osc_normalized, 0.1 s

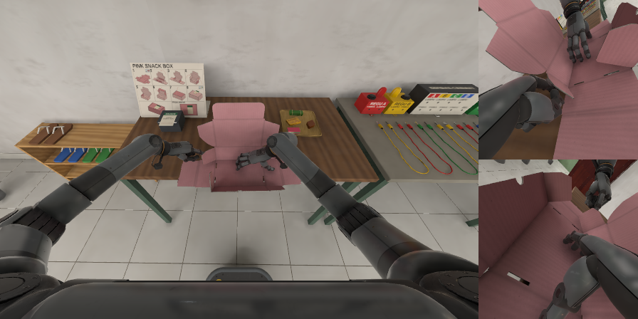R 580 -75 779, 6 1 -100, 8 100 1, 96, tips 17 -37 106, 32 130 106, 6 131 107, -20 131 104. L 603 225 818, 11 -17 -98, -52 83 -21, 0, tips 35 -77 95, 29 -110 121, 6 -40 65, -13 -38 59. Base. Head 0 52. Camera 122 1 1426, 62 0 -78, 0 -100 0

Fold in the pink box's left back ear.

[0.000, 0.000, 0.000, 0.000, 0.000, 0.000, -1.00, 0.000, 0.000, 0.000, 0.000, 0.000, 0.000, 0.000, 0.000, 0.000, 0.000, 0.000, 0.000, -0.025, -0.078, -0.001, -0.054, -0.030, -0.032, 1.00, 0.000, 0.000, 0.000, 0.000, 0.000, 0.000, 0.000, 0.000, 0.000, 0.000, 0.000, 0.000, 0.000, 0.000, 0.000, 0.000, 0.000]
